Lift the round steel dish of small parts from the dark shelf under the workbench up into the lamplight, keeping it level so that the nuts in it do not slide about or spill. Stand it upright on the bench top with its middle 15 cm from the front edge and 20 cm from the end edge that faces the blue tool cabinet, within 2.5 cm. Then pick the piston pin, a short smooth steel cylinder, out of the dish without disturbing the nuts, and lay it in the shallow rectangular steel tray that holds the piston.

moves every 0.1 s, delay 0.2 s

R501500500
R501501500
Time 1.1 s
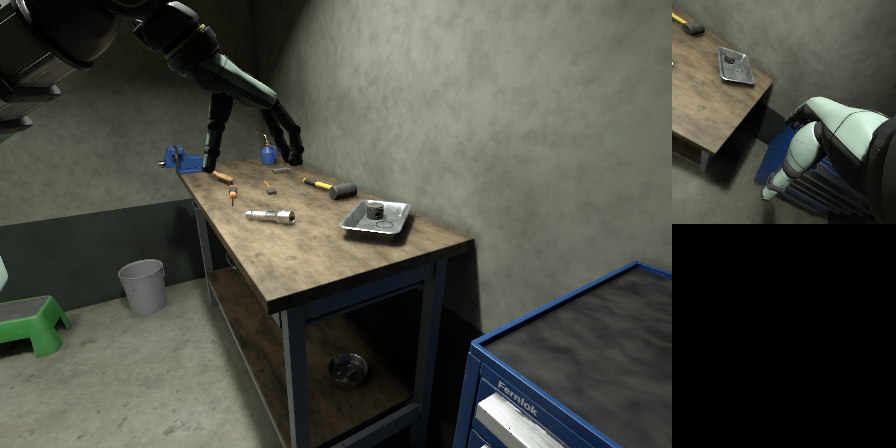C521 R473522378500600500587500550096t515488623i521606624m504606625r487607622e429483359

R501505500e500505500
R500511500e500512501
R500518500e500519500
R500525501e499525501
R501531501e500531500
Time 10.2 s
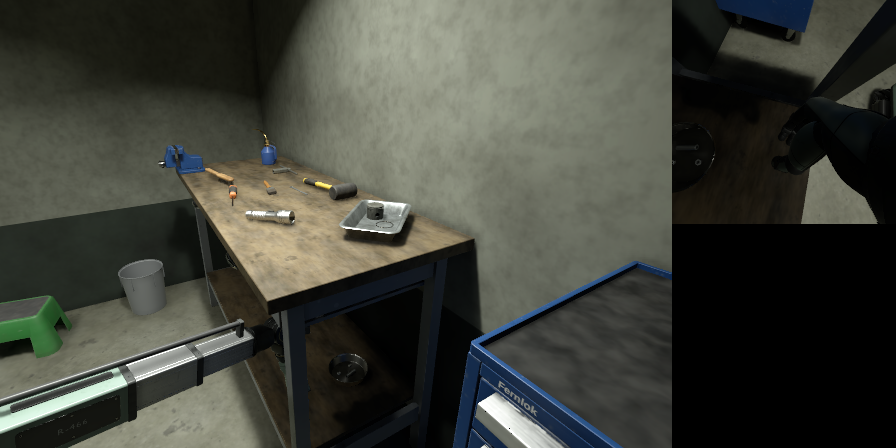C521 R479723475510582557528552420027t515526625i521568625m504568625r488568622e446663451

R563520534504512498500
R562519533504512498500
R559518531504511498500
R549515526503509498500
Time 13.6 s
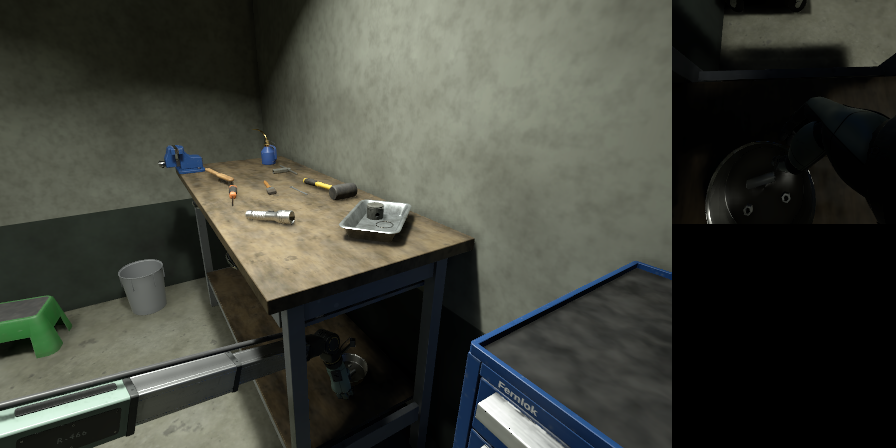C521 R513750497527576559511558419024t515528625i521566625m504567625r488567622e475689473

Rt500505500i500495500m500495500r500495500
Rt500505500i500495500m500495500r500495500
Rt500505500i500495500m500495500r500495500
Rt500505500i500495500m500495500r500495500
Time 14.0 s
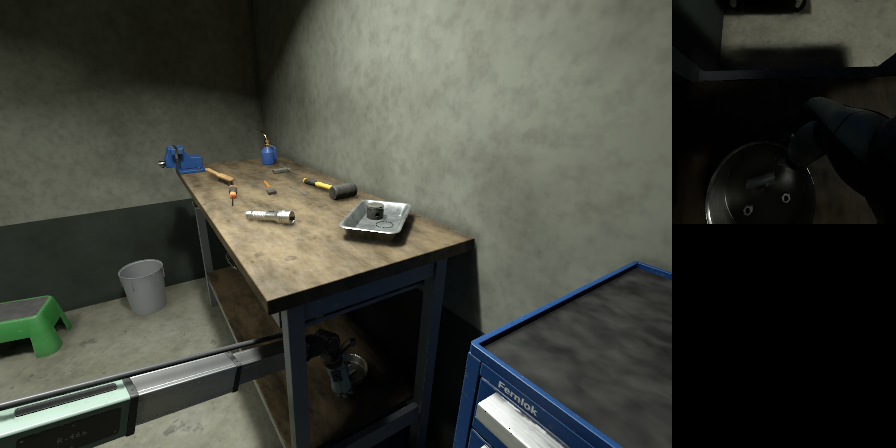C521 R513750497527576559511558419010t515535625i521560625m504560625r488559622e475689473

Rt500505500i500495500m500495500r500495500
Rt500505500i500495500m500495500r500495500
Rt500503500m500495500r500496500
Rt501512495i499494497m500497498r500496500
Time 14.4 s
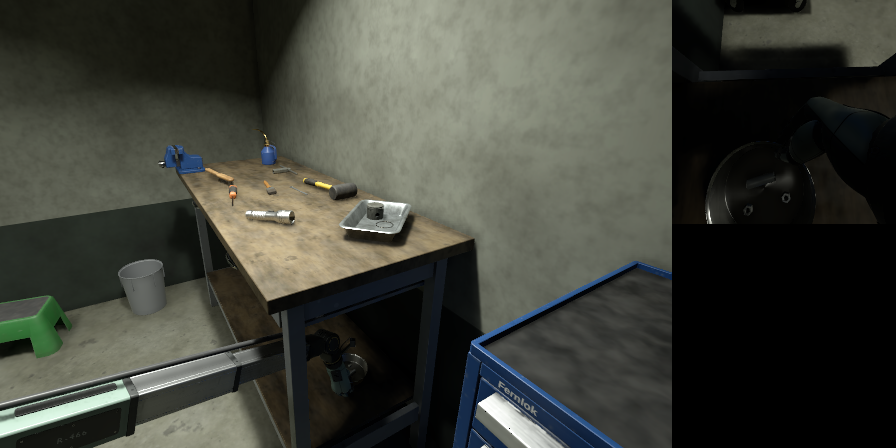C521 R513750497527576559511558419001t515539625i521555626m504555626r488554622e475689473

Rt502524489i499488494m500495496
Rt504532483i499483491m501492494
Rt504530485r501495497
Rm501491496r501494497
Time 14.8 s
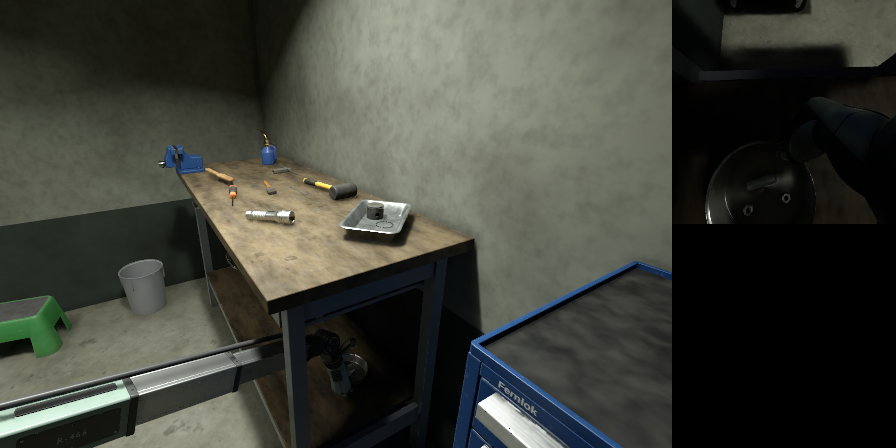C521 R513750497527576559511558419000t515542624i522553625m504554625r487551622e475689473

Ri494485493
R500494500r501496498
R500487500501500500500
R496478498502499500500
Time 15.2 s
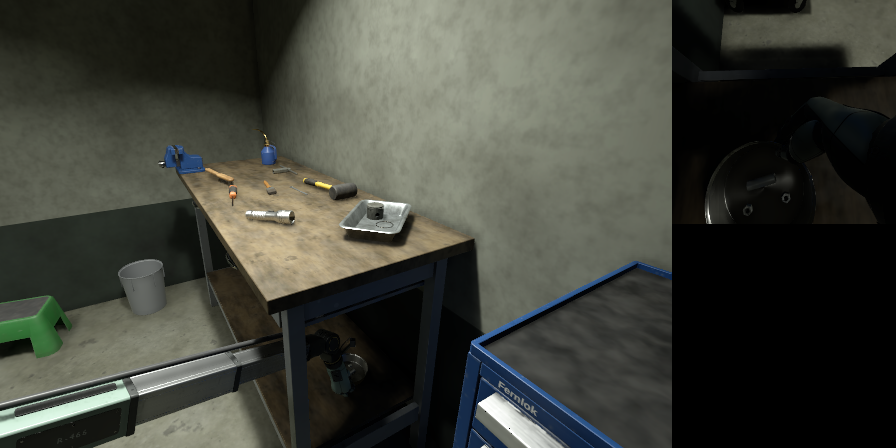C521 R513750497527577558511558419000t515542624i521553625m504554625r487549621e476689473

R490468495503499500500r500498499
R479463489503499500500
R466461483503499500500
R454462477
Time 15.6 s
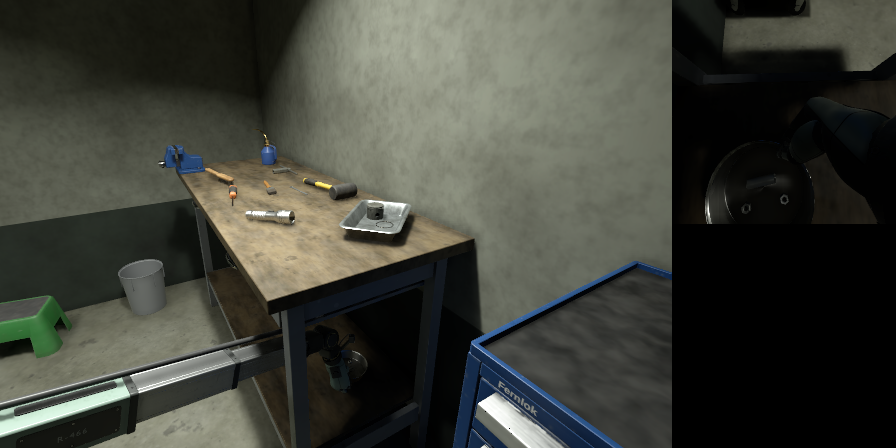C521 R511744496526576559511559420000t514542624i517554625m504554625r488549621e475684472

R445464472
R440464470
R438465469
R437465469t506529485i503483492r500499500
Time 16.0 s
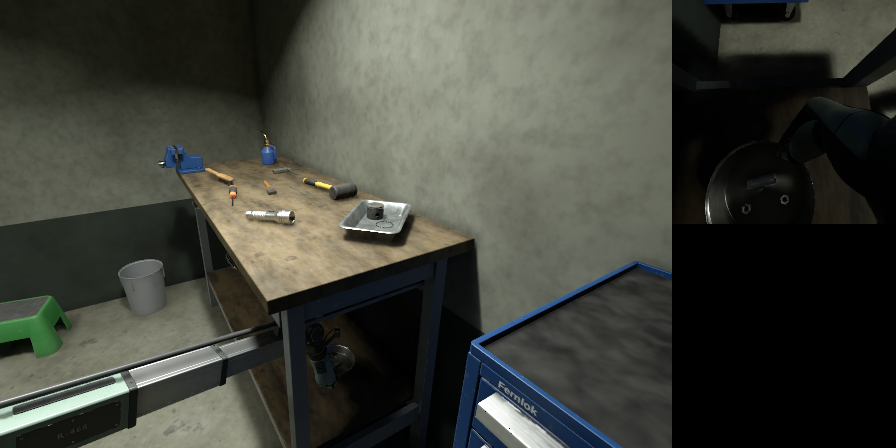C521 R498732490526575561512560421000t514542624i517554625m504554625r488549621e463674465

R436466469
R436465469
R437464469
R437464469
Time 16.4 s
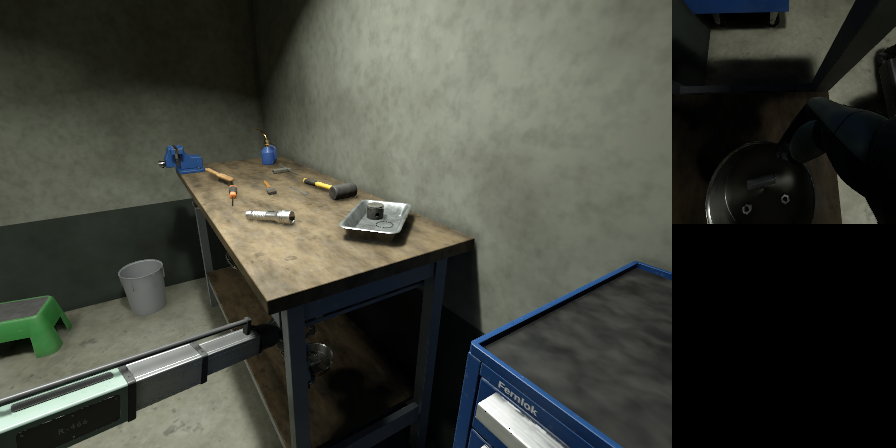C521 R476721479526575561512560421000t513541624i517553624m504554625r487549621e439662452

R437464469
R438462469
R438461470
R440459470
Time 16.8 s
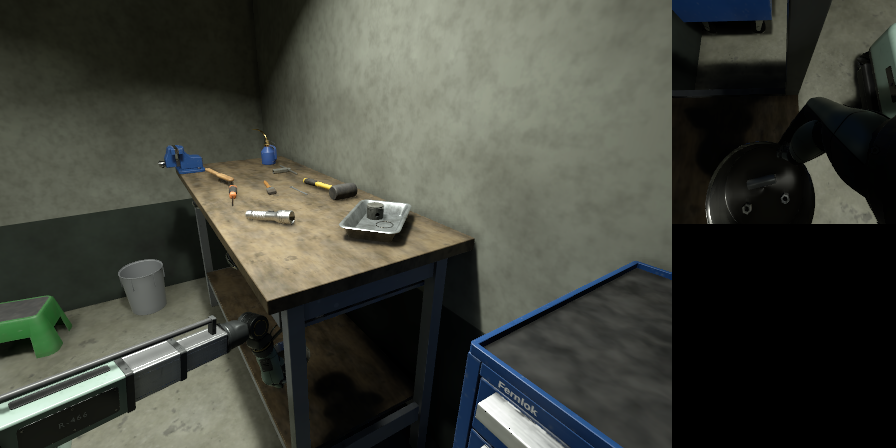C521 R459711470526575561512560421000t513541624i517553624m504554625r487549621e425655444

R441457471
R444454473
R448451475
R455446478t508530485i503483492m500490495
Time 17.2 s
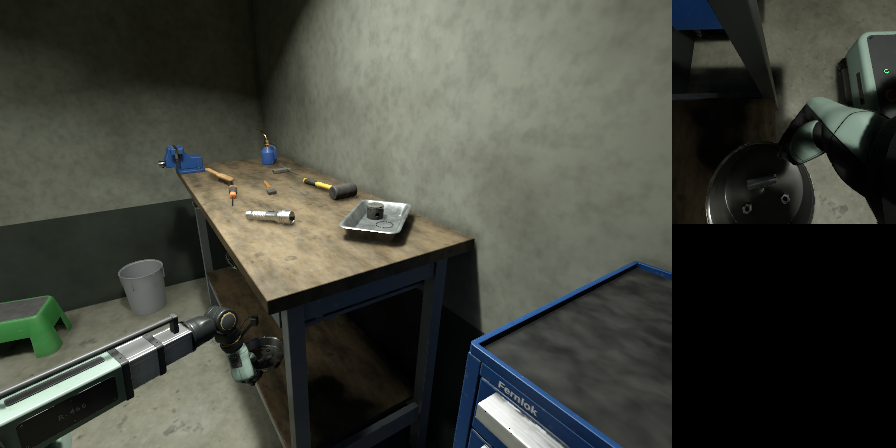C521 R440699461526575561512560421000t513541624i517553624m504554625r487549621e407645433

R463441480
R469436481
R473432481
R475429480i503482492m502492496
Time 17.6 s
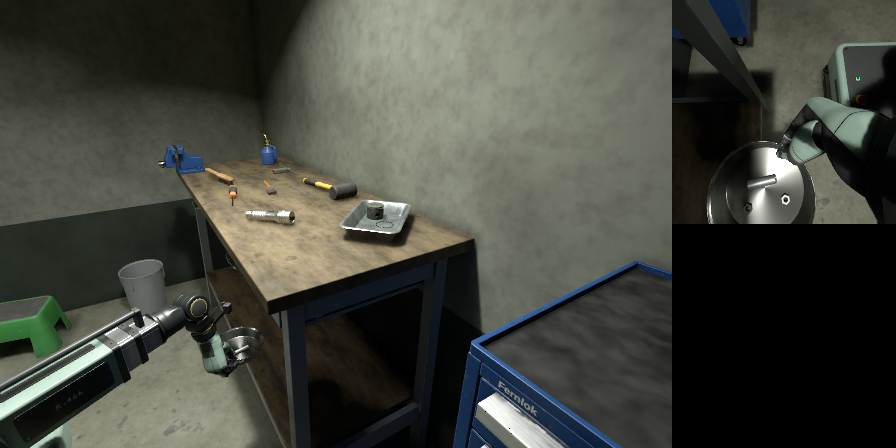C521 R425680454526575561512560421000t513541624i517553624m503554625r487549621e392628424

R477428479
R478427478
R479427477t506530485i500485494m501491495
R479429478
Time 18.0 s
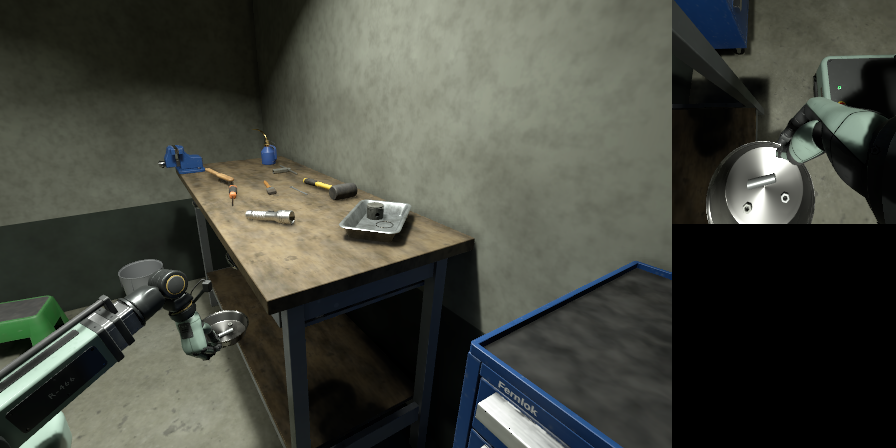C521 R418661448526575561512560421000t515541624i520553625m504554625r487550622e387616419

R481432478i499487494m500490495r501497499
R484441481
R488453485i497488495
R492467490
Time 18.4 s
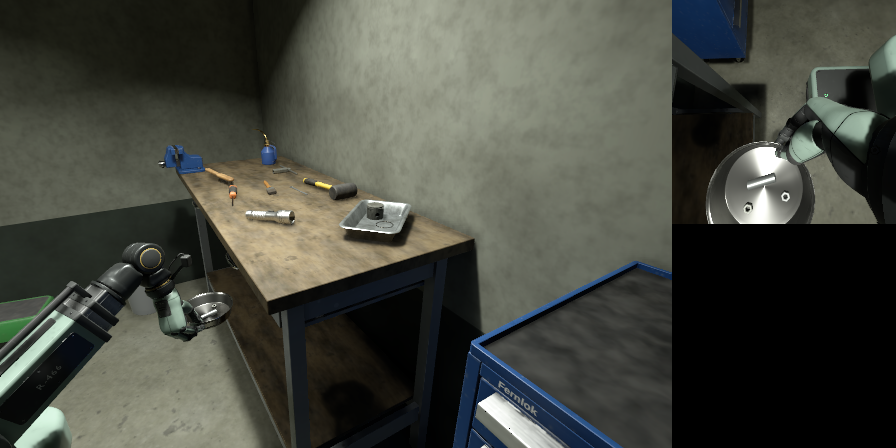C521 R411640441526575561512560421000t516541624i523553625m504554625r487550622e381600413

R496480495
R499490498i499484492m501491495
hold
hold
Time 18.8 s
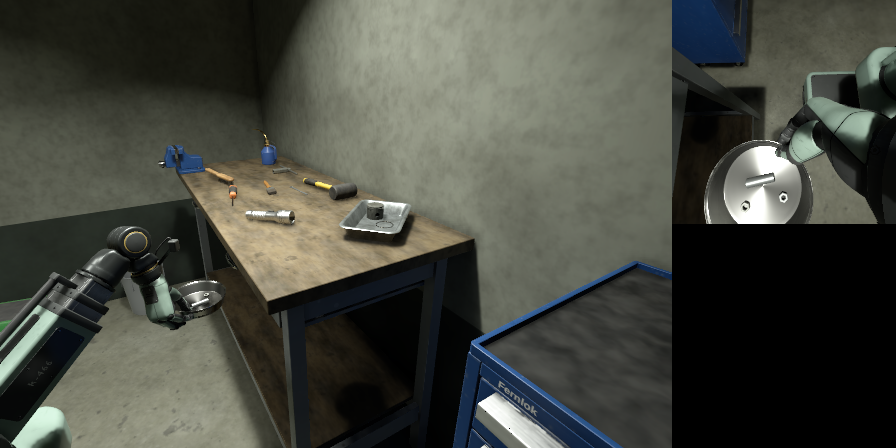C521 R408630438526575561512560421000t516542624i520554626m504554625r488549622e379590410

Ri498486494
hold
R501498500
R501494500e501495499
